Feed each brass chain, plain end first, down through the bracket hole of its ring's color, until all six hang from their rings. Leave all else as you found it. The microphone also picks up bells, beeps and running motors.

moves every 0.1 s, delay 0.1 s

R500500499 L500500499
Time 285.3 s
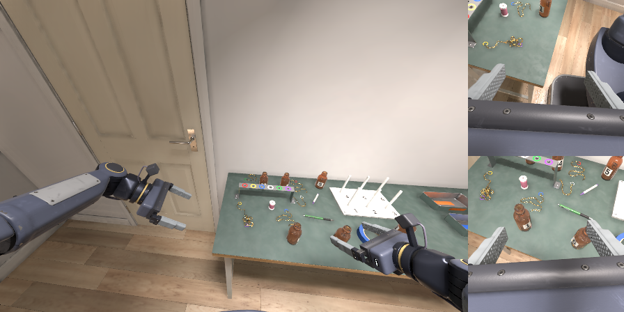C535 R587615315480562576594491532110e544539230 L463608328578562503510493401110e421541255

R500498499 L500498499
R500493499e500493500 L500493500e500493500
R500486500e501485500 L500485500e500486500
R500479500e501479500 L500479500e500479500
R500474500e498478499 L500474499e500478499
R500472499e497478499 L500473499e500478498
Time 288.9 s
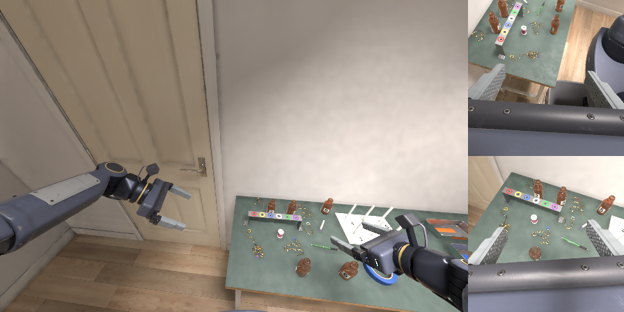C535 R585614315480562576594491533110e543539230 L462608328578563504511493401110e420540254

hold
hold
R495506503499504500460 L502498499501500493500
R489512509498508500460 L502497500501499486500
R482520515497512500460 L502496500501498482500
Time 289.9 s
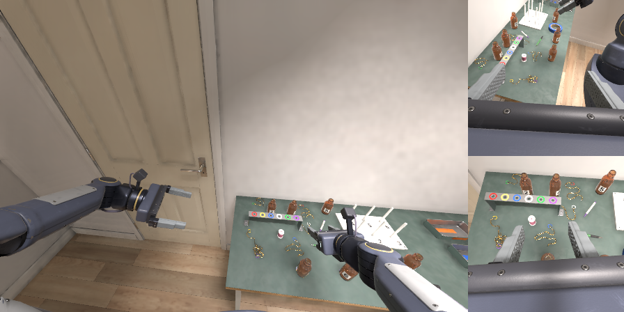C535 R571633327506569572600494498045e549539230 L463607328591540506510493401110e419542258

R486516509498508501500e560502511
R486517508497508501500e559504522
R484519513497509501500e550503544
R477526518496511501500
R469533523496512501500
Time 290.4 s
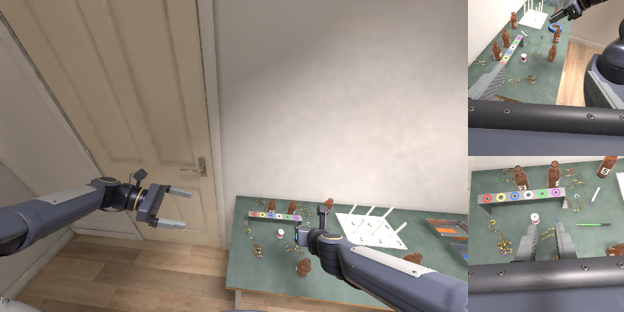C535 R562642334515574566598495483024e575540250 L463606328591540507511493401110e419541258

R468536524496511502500
R468536523496510503500
R467537523495508503500
R467537522495506503500
R467537522496504503500
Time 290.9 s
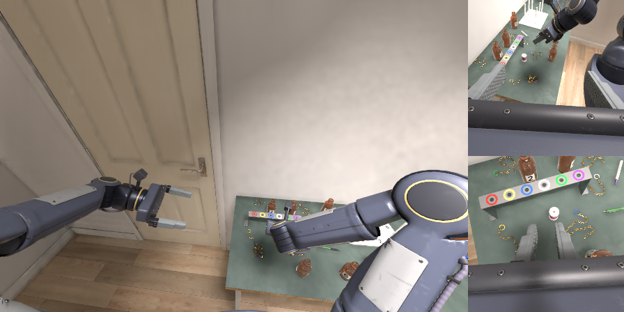C535 R547662346522580556594497467024e580554297 L465606329591540506510493401110e420542259

R467537522496502503500
R467537523496500503500
R468538522495499503500
R467539522495499504500
R469537521496499503500
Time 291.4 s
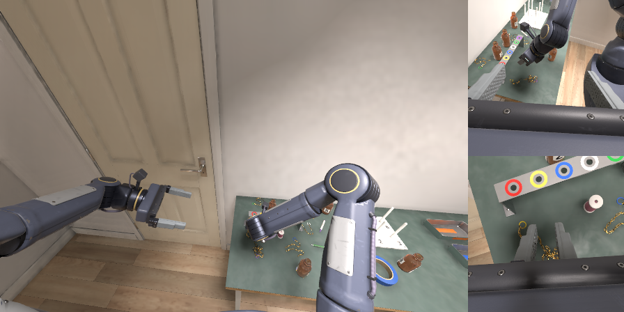C535 R530682358519585549594499466024e570573321 L465606329591540506510493401110e420542259

R472537520498499502500
R477533516
R485526510500499501500
R492517506
hold
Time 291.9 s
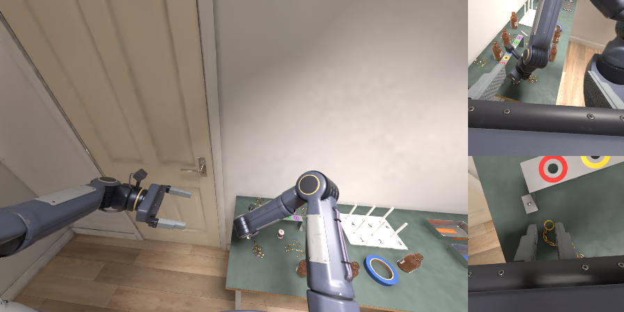C535 R520697366517587547594499467024e562588331 L465606328591540506510493401110e420541259

R499501500
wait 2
L501500499
hold
R501499499 L502499498
R501498499
L501499498
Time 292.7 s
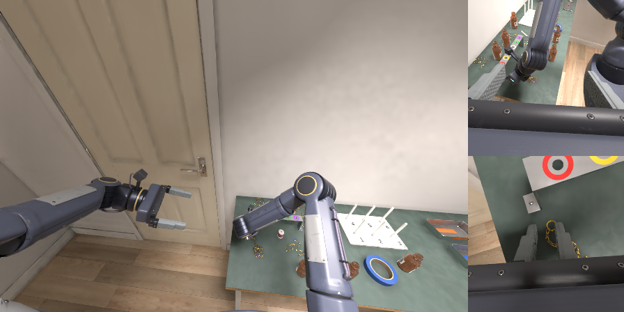C535 R520698366517587547594500467024e562588331 L465606328591540506510493401110e420541259

hold
hold
R500506499
R500513499
R500518499
R500517499
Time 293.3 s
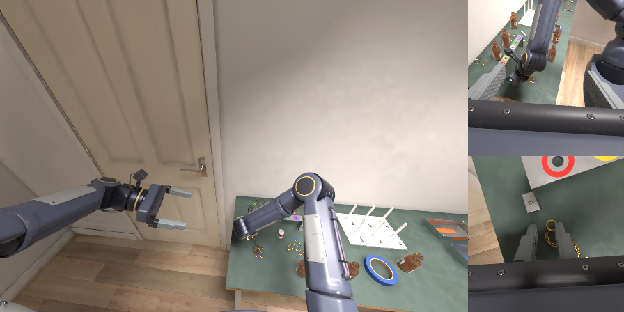C535 R520701366517587547594500467024e561592333 L465606328591540506510493401110e420541259

R500513499
R500507499
R500503499
hold
hold
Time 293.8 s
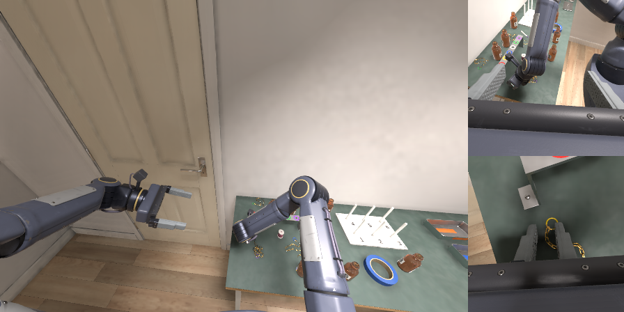C535 R520706366517586547594500467024e560595334 L465606328591540506510493401110e420541258

R501500499500500500476
hold
hold
hold
hold
hold
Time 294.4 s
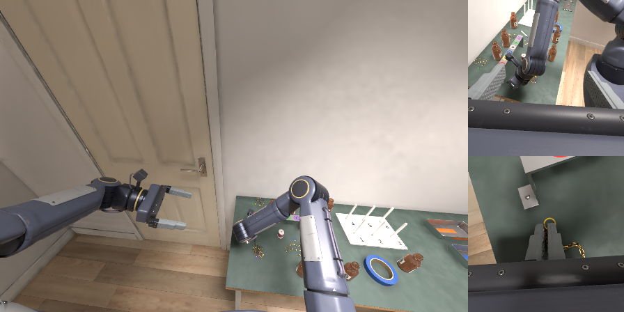C535 R520706366517587547594500467004e560595334 L465606328591540506510493401110e420541259

R501495499
R501487498
R501473495
R503461491
R505454485499499500500
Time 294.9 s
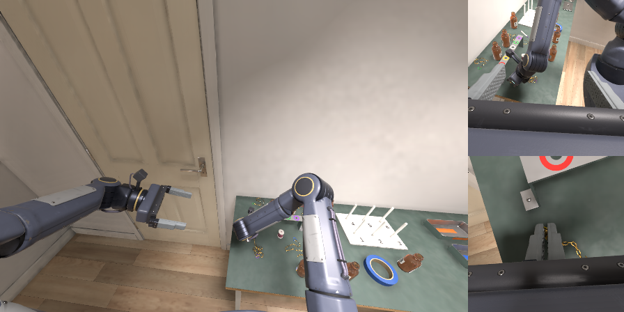C535 R520696364517586547594500467004e562586330 L465606328591540506510493401110e420541258

R507451481499498500500
R508449478499497500500
R508448476498496501500
R508450477498496501500
R507453480498496500500e519466462
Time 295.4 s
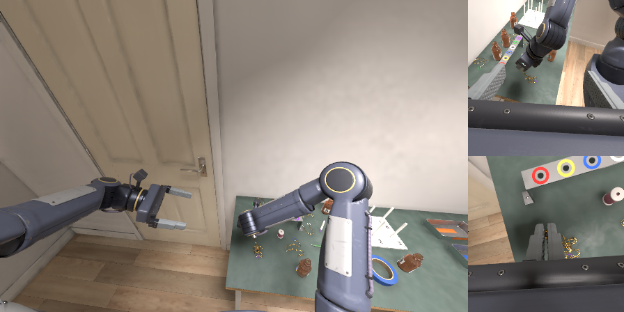C535 R524671353513588546596501473004e571564314 L465606328591540506510493401110e420541259

R505458486498497500500e516473465
R503463491498498500500e513479469
R502465494499498500500e510482471
R501465497499497500500
R500461499499497500500
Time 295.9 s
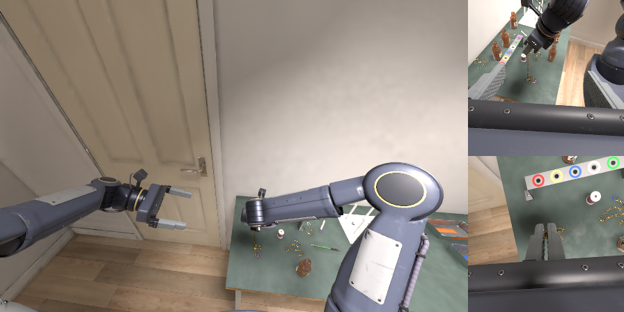C535 R525651349510589545597500477004e577553297 L465606328591540506510493401110e420541259

R500454500499497500500
R500449499499497500500
R500449499499497500500
R500455499498497501500
R500466499499497501500
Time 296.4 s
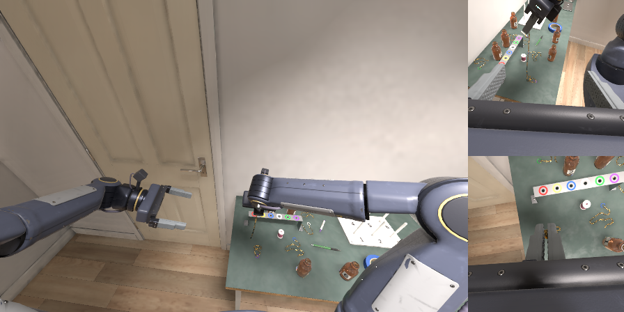C535 R523627348507590543599500483004e579546280 L463607327591540506510493401110e419542257

R500479500
hold
R500498499
hold
hold
